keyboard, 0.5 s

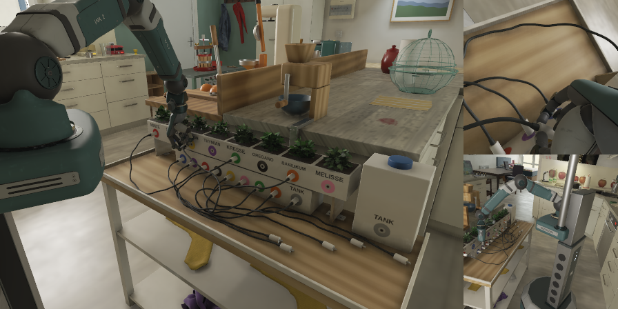R -164 400 1019, 56 80 -20, -72 59 36, 1, tips 13 35 105, 20 58 108, 7 45 62. Base. Camera 504, 0 39 92, 100 1 0

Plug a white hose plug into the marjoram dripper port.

> d2 r1 w1 x1 thumb 3 11 -9 index 3 -9 -9
